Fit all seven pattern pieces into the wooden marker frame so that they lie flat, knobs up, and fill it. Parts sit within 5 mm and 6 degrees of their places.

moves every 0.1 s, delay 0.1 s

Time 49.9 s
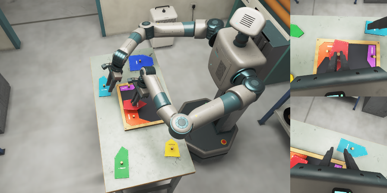C556 R441790461465593488469501595044e505741543 L482790432468594484456500590013e541732366

R485498522500526500500 L499526517500491500500
R485498522500526500500 L500522508
R485500522501526500500 L501514503
R485503522501525500500 L501508501
R487508520500523501500
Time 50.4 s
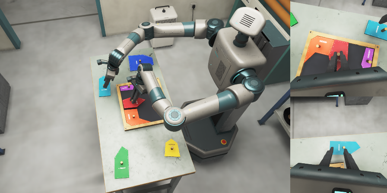C556 R435790470463593501504501600044e504740541 L481799439471593480444500583013e537738376

R490515517500519501500
R493518513500514501500
R496516508
R499511503500504500500
hold
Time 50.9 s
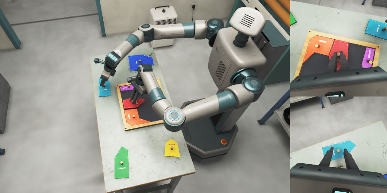C556 R430796476465593510529501596044e505742538 L481800440471593480444500583013e537739376

hold
hold
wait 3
R502499499 L502499499
R502499498
hold
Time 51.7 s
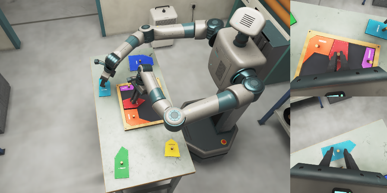C556 R430798476465593511530500595044e505743537 L481800440471593480444500583013e537739376

L501499499
hold
hold
R501503500 L501500500
R501508500 L501501500500500501500
R501512500 L501503500
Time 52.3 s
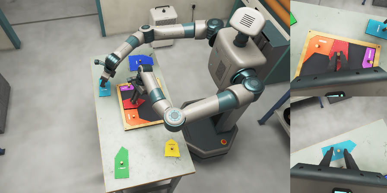C556 R430798476465593511530500595044e505743537 L481800439471593480444500583013e537739376

R501514500 L501504500
R501514500 L500504499
R502513500 L500504498
R502510500 L500503498
R502507500 L500502499
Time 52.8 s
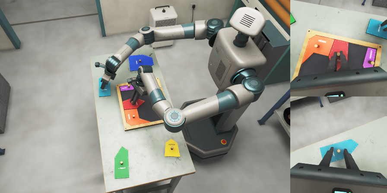C556 R430804476465593511530500595044e505746537 L480802439470593480444500583013e537740376

L501501500
R501501500
hold
R501499500501500500460
R501499500501500500460
